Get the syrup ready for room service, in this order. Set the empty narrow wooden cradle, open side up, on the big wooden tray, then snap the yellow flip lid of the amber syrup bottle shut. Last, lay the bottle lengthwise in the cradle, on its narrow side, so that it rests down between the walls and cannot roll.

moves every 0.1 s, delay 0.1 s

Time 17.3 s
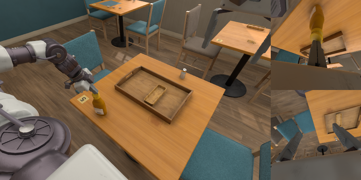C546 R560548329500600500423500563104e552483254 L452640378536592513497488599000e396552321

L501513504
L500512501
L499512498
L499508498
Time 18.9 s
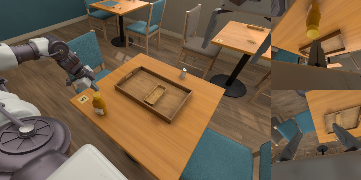C546 R560548329500600500423500563104e552483254 L453638381536592513497488599000e397552322

hold
hold
L496495497500502498540
L490493494499503496540
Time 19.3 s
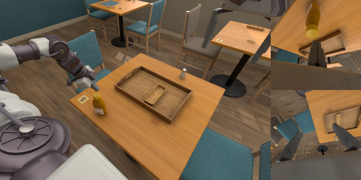C546 R560548329500600500423500563104e552483253 L452637380538592512498488599002e396552321

L478500489497505492540
L468511485495507489540
L461521484495509487540
L461526486495510486540
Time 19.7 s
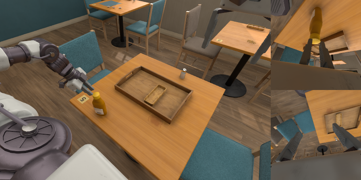C546 R560547329500600500423500563104e552483254 L440642376552586502507494600036e393550318

L463530489495510486540
L466530493495509487540
L476525498496508490536
L487518504497506492500
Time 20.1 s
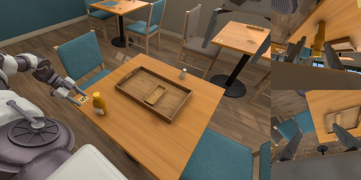C546 R561548329500600500423500563104e552483254 L428653373563577491517498598068e400558326

L502511510498504493500e536535529
L513505514498504493500e538532527
L523499513498505493500e537527523
L525497510497505494500e534523519
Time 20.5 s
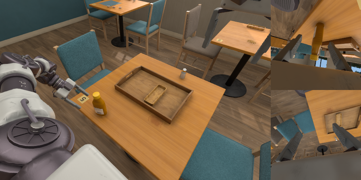C546 R561547329500600500423500563104e552483253 L433655379571569483525499597086e414569336

L518497505498503496500
hold
hold
hold
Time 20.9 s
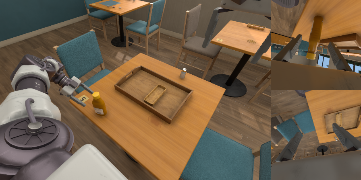C546 R560547328500600500423500563104e552483253 L436655380572567480526500596086e418573338

hold
hold
L502498496
L502497496
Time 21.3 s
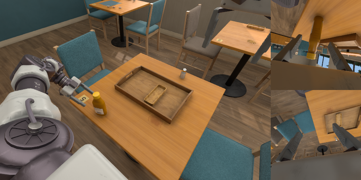C546 R560547329500600500423500563104e552483253 L436655380572567480526500596086e418572338

L501497496
hold
hold
hold
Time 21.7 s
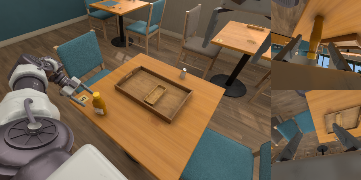C546 R560547328500600500423500563104e552483253 L436655380572567481526500597086e417572338

L512509495500500500478
L524520493
L531526491
L528524491
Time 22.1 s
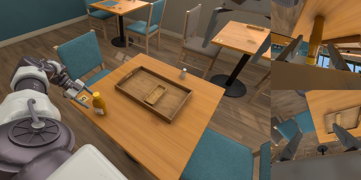C546 R560547329500600500423500563104e552483253 L443662378572566480526500596072e418575337

L522519491
L516513493
L509507496
hold
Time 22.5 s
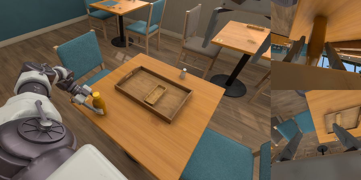C546 R560547328500600500423500563104e552483253 L450668376572566480526500596064e419578337

hold
L500498498
hold
L500498497500500500460
L501498498500500500460
L501498498500500500460
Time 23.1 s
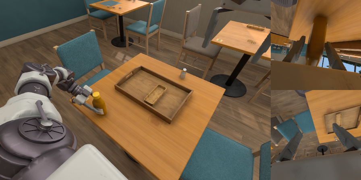C546 R560547329500600500423500563104e552483253 L450668376572567480526500596056e419578337

L501499498500500500460
L500499497500500500460
L500499498500500500490
L500499498500500501490
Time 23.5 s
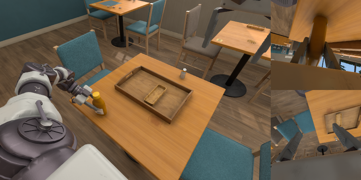C546 R560547329500600500423500563104e552483253 L450668376572566480526500596045e419578337

L500499498500500501490
hold
hold
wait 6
L501488498503502501500
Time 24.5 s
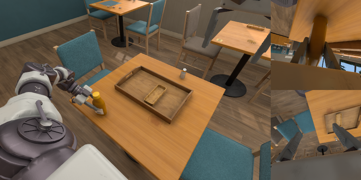C546 R560547329500600500423500563104e552483253 L450668376572567480526500596045e419578337

L504478499506505502500
L509469502511509503500
L515470502513512504500
L520474504515513504500
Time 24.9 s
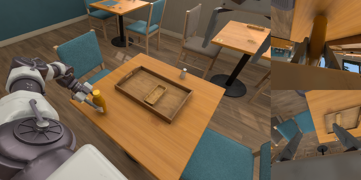C546 R560547328500600500423500563104e552483253 L452661377567571481535492593045e413567335

L524479506515514504500
L527484508516514505500
L529488510516514505500
L529491510515513504500
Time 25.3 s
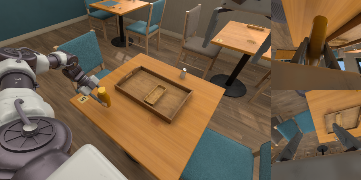C546 R560547328500600500423500563104e552483253 L461654381559580485553476582045e412562335

L530492510515513504500
L531493510515514504500
L531495510516514505500
L530496510516514505500
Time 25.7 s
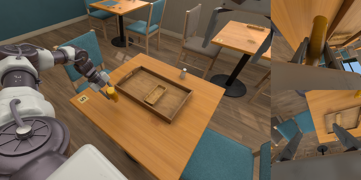C546 R560547328500600500423500563104e552483253 L473652385551586492568465564045e416562338

L531497511516513505500
L530498511515513504500
L531498511515514504500
L530499511515514505500
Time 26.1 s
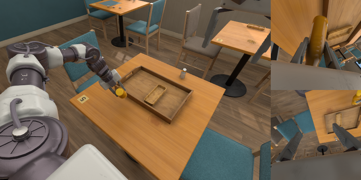C546 R560547328500600500423500563104e552483253 L486652391544590503582458539045e421562342

L531499511516513505500
L531500512516513505500
L531499512516514505500
L531500512516514505500
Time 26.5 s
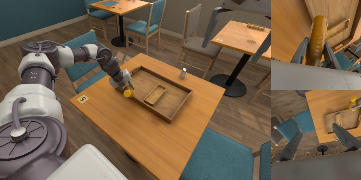C546 R560547328500600500423500563104e551483253 L499653396539591515590459513045e429564346

L531500511516514505500
L531501511516513505500
L531501512516513505500
L531501512515513504500
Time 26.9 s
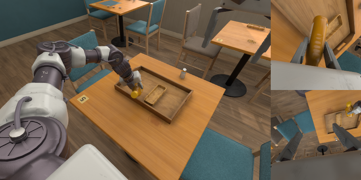C546 R560547328500600500423500563104e551483253 L511654402536589528593466487045e438565349

L531502511515514504500e527503507
L531503511516514505500
L531502512516513505500
L531503511516513505500
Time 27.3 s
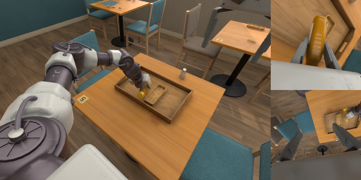C546 R560547328500600500423500563104e551483253 L523656407537585539590478464045e448567351

L530505511516513505500
L529508511516514505500
L527509510515513504500
L521513507512510504500
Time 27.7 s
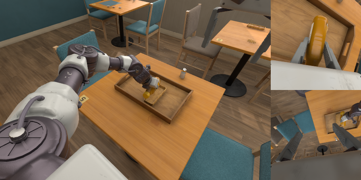C546 R560547328500600500423500563104e551483253 L534659412539579548584491447045e458571352

L514514504509507503500
L507509502505504501500
L502503499
hold
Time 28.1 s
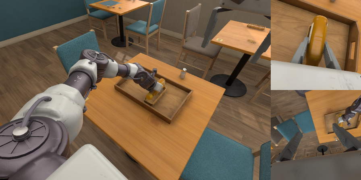C546 R560547328500600500423500563104e551483253 L539664414541575553579500439045e462575351

hold
hold
L500504498
L501509499501500501500
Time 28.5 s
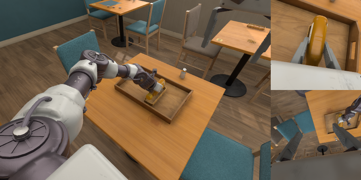C546 R560547328500600500423500563104e551483253 L539665414541575552579500439045e463576351

L502513502
L505511505
L503510504
L502508499
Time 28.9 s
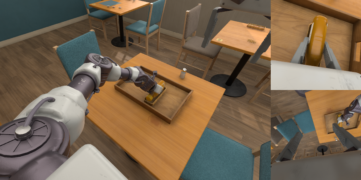C546 R560547328500600500423500563104e551483253 L540670416540575553579501439045e467580349

L499506498
L500503498
L499502498
hold
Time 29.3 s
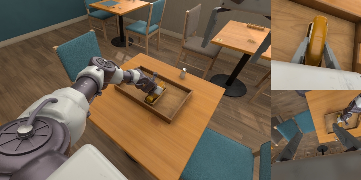C546 R560547328500600500423500563104e551483253 L540672416540574553579501439045e468581349

hold
L500498499500500500500
hold
hold
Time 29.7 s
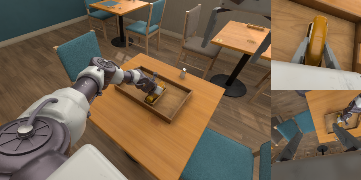C546 R560547329500600500423500563104e551483253 L540672416540574553579501439045e468581349

hold
hold
L500497498
hold
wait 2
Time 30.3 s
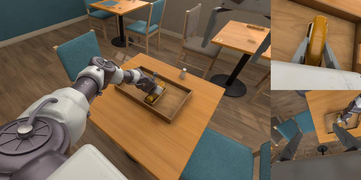C546 R560547328500600500423500563104e551483253 L540672416540575553579501439045e468581349

L500498498500500500517
hold
hold
hold
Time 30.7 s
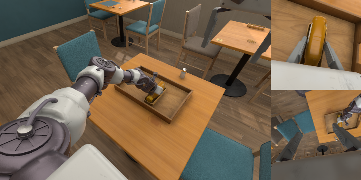C546 R560547328500600500423500563104e551483253 L541672416540575553579501439062e468581349

L499498498
L496488494
L491477488
L488465483
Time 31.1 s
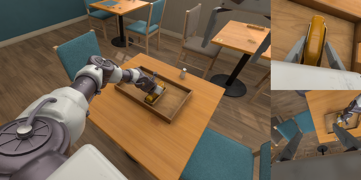C546 R560547328500600500423500563104e551483253 L539668414540575553579501439062e464578350

L485460480
L485457479
L484459478
L484463477
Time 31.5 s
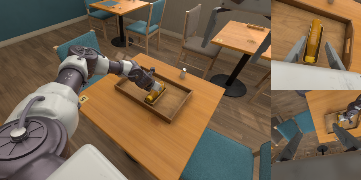C546 R560547328500600500423500563104e551483253 L532651406540574553579501439062e451568351

L485468479
L490480486
hold
hold
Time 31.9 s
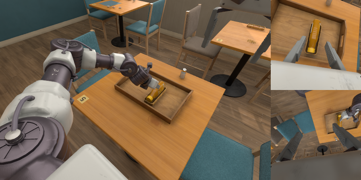C546 R560547329500600500423500563104e551483254 L529644401540574553579501439062e444564351

L501499499
hold
hold
hold
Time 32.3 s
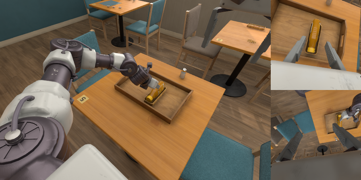C546 R560547328500600500422500563104e551483253 L529644401540575553579501439062e443564351

hold
hold
hold
hold
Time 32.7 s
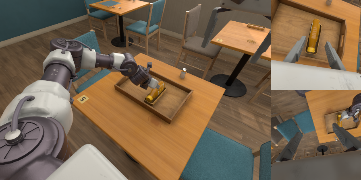C546 R560547329500600500423500563104e551483253 L529644401540575553579501439062e443564351

hold
hold
hold
hold
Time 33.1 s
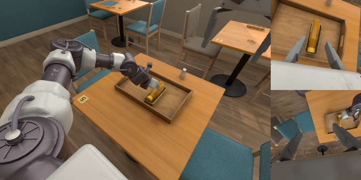C546 R560547328500600500423500563104e551483253 L529644401540575553579501439062e444564351

hold
hold
hold
hold
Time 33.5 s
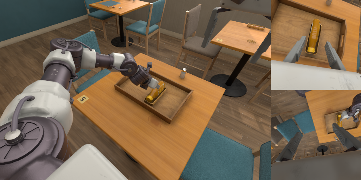C546 R560547329500600500423500563104e551483253 L529644401540575553579501439062e443564351

hold
hold
hold
hold
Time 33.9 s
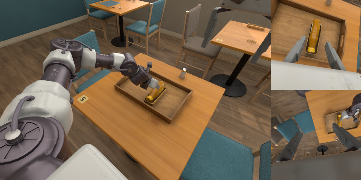C546 R560547329500600500423500563104e551483253 L529644401540575553579501439062e443564351

hold
hold
hold
hold
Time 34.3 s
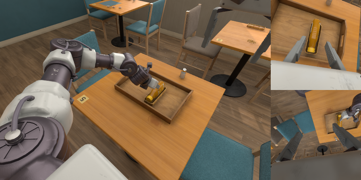C546 R560547329500600500423500563104e551483253 L529644401540575553579501439062e443564351

hold
hold
hold
hold
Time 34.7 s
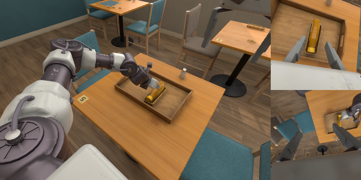C546 R560547329500600500423500563104e551483253 L529644401540575553579501439062e443564351

done
